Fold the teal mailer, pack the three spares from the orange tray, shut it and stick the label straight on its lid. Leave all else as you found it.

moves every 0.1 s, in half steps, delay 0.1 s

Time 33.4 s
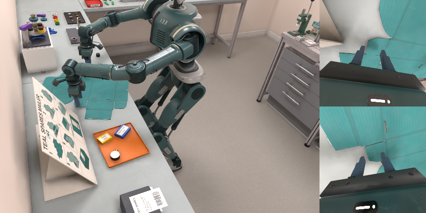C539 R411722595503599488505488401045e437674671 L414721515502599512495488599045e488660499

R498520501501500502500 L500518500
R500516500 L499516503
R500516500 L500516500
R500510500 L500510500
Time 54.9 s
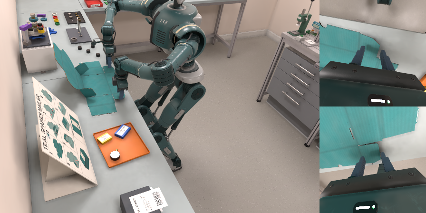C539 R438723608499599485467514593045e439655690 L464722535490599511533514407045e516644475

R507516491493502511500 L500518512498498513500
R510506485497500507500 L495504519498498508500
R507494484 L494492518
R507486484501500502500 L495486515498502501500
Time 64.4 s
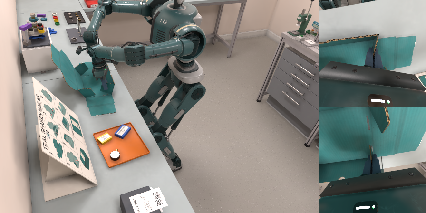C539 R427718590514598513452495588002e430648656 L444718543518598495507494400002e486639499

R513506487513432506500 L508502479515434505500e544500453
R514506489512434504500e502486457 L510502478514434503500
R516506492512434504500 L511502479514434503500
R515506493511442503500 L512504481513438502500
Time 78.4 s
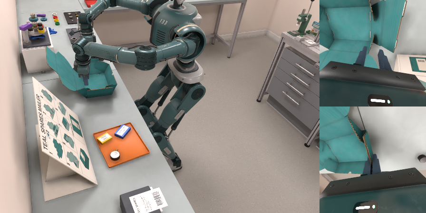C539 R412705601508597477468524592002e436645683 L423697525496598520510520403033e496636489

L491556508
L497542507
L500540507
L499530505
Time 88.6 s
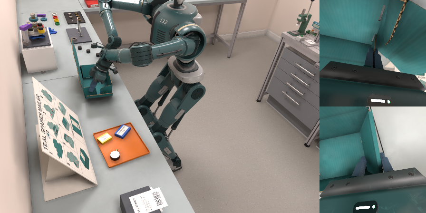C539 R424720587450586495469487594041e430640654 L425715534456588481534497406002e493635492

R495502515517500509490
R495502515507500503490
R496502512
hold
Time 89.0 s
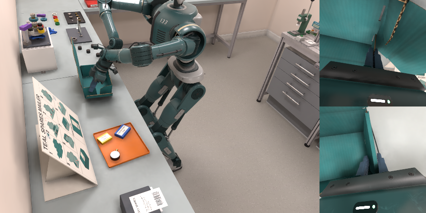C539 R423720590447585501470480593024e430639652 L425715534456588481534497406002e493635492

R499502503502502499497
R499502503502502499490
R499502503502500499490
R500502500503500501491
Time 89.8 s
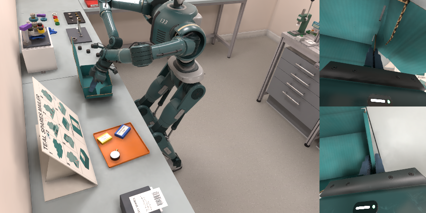C539 R424720590448585496469485594014e430639654 L425715533456588481534496406002e493635492

R499502498484502493493
R499502498485502495494
R500502500492500498495
hold
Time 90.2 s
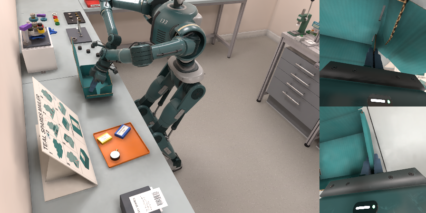C539 R424720589452586485470500595008e430641663 L425715534456588481534496406002e493635492

hold
L500508496492502495516
hold
hold
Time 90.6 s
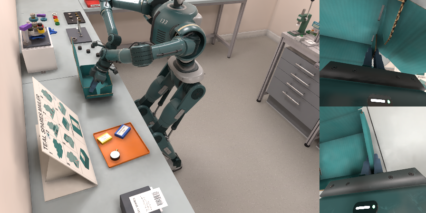C539 R424720589452586486470499595008e430641663 L425715533457588480533495406011e493635492

L499506498496500498500
L503494501497500499512
L516464507
L527432514500500500533
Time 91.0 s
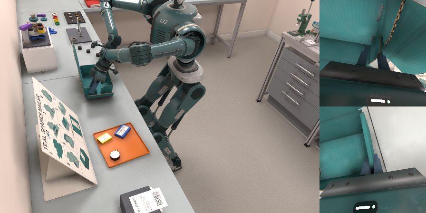C539 R424720590452586485469500595008e430641663 L426715533458588478533493406030e492635493

L520410509
L509406499502500499500
L507422477511500503500
L512446453520500506500
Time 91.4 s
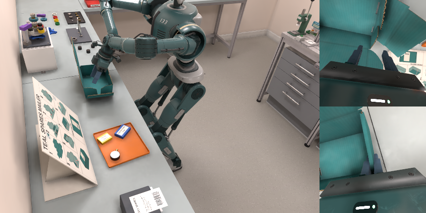C539 R424720590452586485469500595008e430641663 L430696534457588480533495406060e497625491

L515476440532500511500
L516500437542502512500
L516510437548502513500
L516506437549502515500
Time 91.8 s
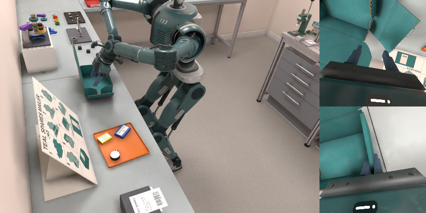C539 R424720590452586485469500595008e430641663 L433692521450586503531522408060e516628477

L516506437546502514500
L516504437546502514500
L517504436547500516500
L516508437544500515474
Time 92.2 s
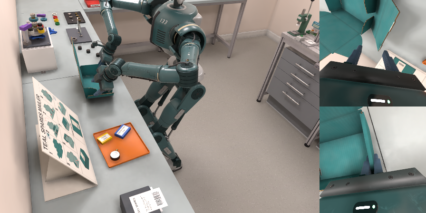C539 R424720590452586485469500595008e430641663 L437692507441574533526556421060e539639469

L512544453527502510500
L506580475509502504500
L498592508e479522501
L492578530
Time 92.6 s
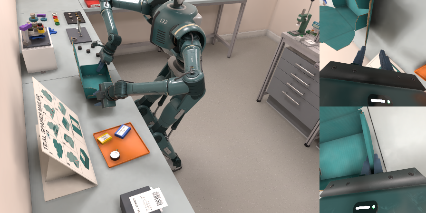C539 R424720590452586485469499595008e430641663 L439704498437563544522570432036e546648468

L489524537492500498506
L491476536485500495513
L487452536482500494500
L488458538482500494514
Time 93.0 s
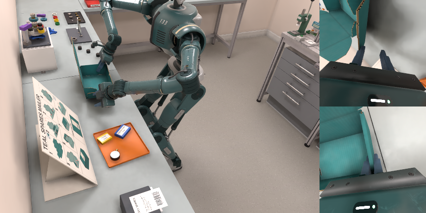C539 R424720590452586485469500595008e430641663 L437707506438568540523564427047e541647469

L485474542482500494500
L486494546482500494507e451466511
L484510551e445476514
L483518557497498499504
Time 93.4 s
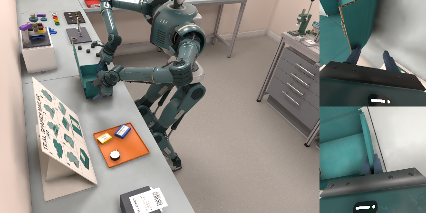C539 R424720589452586485469500595008e430641663 L433703517441575531525553419063e530637471

L481522561505498501500
L482522562511500503496
L482522560512500504500
L483522557509500504487
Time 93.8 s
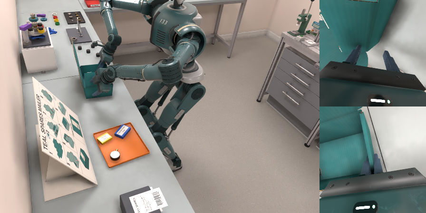C539 R424720590452586485469500595008e430641663 L429708530439571535525559423062e521640473

L488522547501500502500
L491522528488498500492e465514516
Re500494496 L496522512476496498500e469502514
L499520503470496497496e465502519
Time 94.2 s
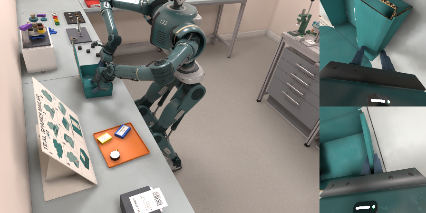C539 R424720590452586485470499595008e430642663 L427711537438572531525555421045e515643475

R500502496 L500522500466498495500
L500522500468500494500
L498516497481500495500
hold
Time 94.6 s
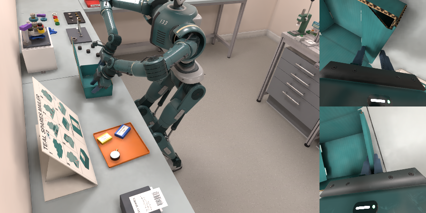C539 R424720590452586485470499595008e430641663 L427714537440579513528535411042e508642479

hold
hold
L501512497484498496500
L501518497468498494497
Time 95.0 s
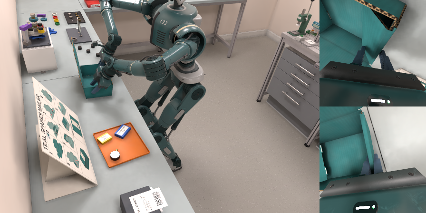C539 R424720590452586485470499595008e430641663 L427715537440580511528534410042e507642480

L499520498461498493500
L500518496462498495496
L500516493462500495500
L503512489462500495500
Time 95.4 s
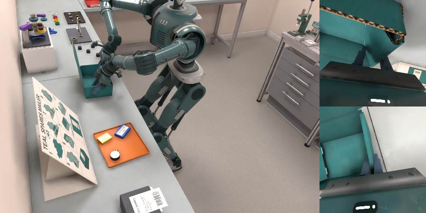C539 R424720589452586485470499595008e430641663 L427718537444582487531507405038e497641487

L503506486462500495500
L502504485465502496484
L503502482477502497500
L506502482
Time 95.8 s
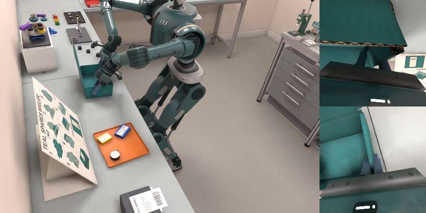C539 R424720589452586485469500595008e430641663 L428719534446577467529480407024e489639496

hold
L502502492
hold
L500502496499498498490
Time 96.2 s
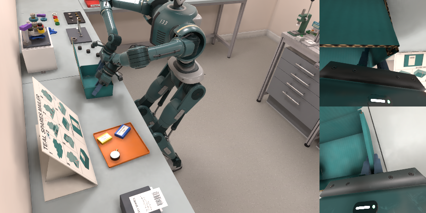C539 R424720589452586485469500595008e430641662 L428719533446577467529480406022e490639495

L500502496498498501490
L501502497500500500491
L501504497497498499491
L500506496500498500492
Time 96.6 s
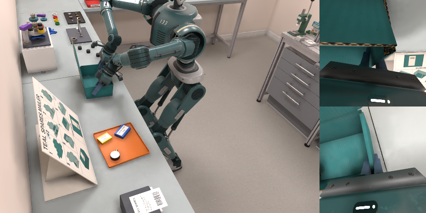C539 R424720589452586484469500595008e430641663 L428719533445577468529482406015e490639494

L499506498511498503492
L499508498516496504493
L500508500518496506494
L499506498514496503495
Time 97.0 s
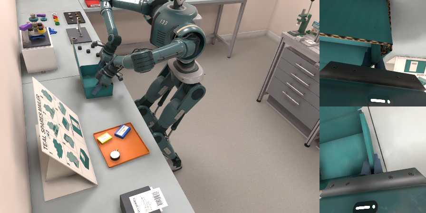C539 R424720589452586485469500595008e430641663 L428719533442579479530496405009e494640490

L499504498505498501495
hold
L501504497499502498500
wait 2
R498502501499500498505 L502512499500502500505
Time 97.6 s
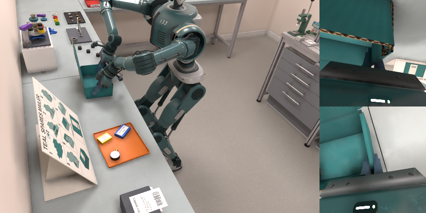C539 R424720589452586485469500595008e430641662 L428719533441579481531500405008e496641488

L502520499
L502530499
L502538499
R498502501 L502546499
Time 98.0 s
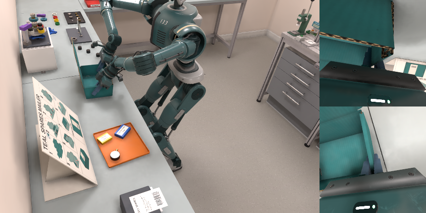C539 R424720589452586485469500595008e430641662 L428720533440577480532500405009e496642488

R498502501499500498510 L502548499
R498502501499500498509 L503544498
R495502499500500500500 L503542498
R480502494499500505500
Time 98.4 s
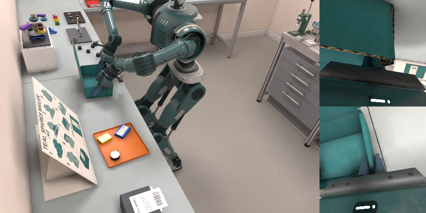C539 R424720589452586484470500595018e430641663 L428721533440578480532500405009e496643488

R465502488498500508500
R460502487497500511500
R460502487496500512500
R460502487496500512500
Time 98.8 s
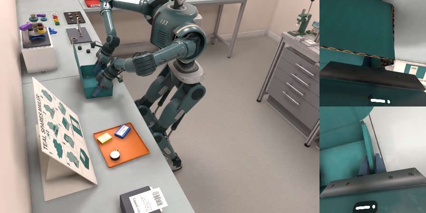C539 R418720587446583483469500595018e430642662 L428721533441578480532500405009e496643488

R461502489497500511500
R474502492
R488502496
hold
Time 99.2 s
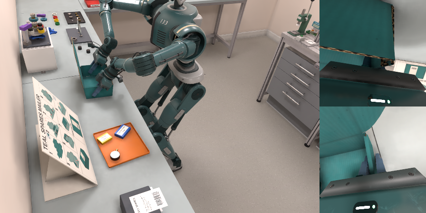C539 R412720586442579481469500595018e430643661 L428722533441578480532500405009e496643488

R497502499500500500495 L502538499501502497500
hold
hold
R497502499500500500496
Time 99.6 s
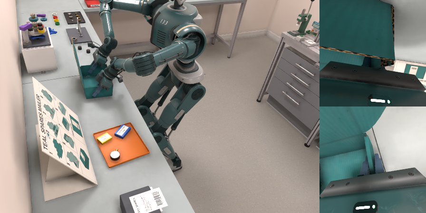C539 R412720586442579481469500595013e430643661 L428722533441578480532500405009e496643489

hold
R496502500500500500497
hold
R496502500500500500500
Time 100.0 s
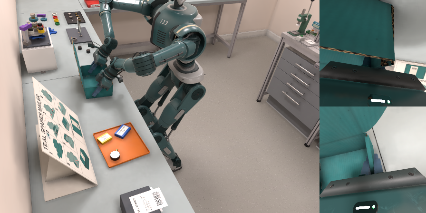C539 R412720585441579481470500595008e430643661 L428722533441578480531500405009e496643489

R496504500
R496512500
R496520500
R496528500
R496538500
